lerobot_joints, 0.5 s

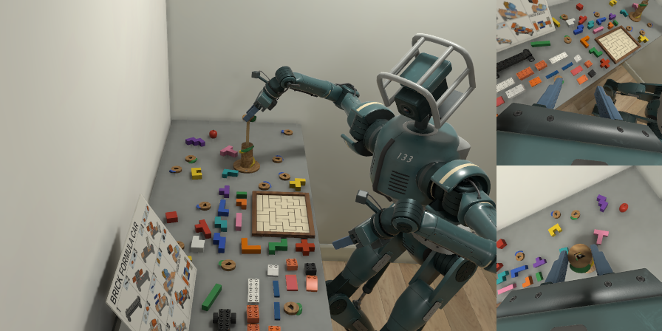R joints 106 115 -81 120 -109 84 39, 318 -585 222, 50 -37 -79, -60 -80 -1, 43. L joints 88 78 -66 114 -58 72 -32, 419 235 258, 24 -66 -71, -94 -34 0, 62. Torso joints 298. Base. Camera 1148 1181 1135, -37 -78 -50, -91 41 3
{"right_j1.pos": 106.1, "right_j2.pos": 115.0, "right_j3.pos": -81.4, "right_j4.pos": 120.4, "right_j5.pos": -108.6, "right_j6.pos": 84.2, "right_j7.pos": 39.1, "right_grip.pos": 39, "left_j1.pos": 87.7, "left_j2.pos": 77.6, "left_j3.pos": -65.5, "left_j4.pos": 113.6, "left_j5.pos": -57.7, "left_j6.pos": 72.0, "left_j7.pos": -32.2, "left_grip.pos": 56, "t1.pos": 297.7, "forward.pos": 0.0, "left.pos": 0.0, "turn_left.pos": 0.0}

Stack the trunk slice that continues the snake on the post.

{"right_j1.pos": 104.7, "right_j2.pos": 118.4, "right_j3.pos": -89.7, "right_j4.pos": 122.7, "right_j5.pos": -113.2, "right_j6.pos": 75.8, "right_j7.pos": 41.2, "right_grip.pos": 33, "left_j1.pos": 87.7, "left_j2.pos": 77.6, "left_j3.pos": -65.5, "left_j4.pos": 113.6, "left_j5.pos": -57.7, "left_j6.pos": 72.0, "left_j7.pos": -32.2, "left_grip.pos": 56, "t1.pos": 297.5, "forward.pos": 0.0, "left.pos": -0.2, "turn_left.pos": 0.0}
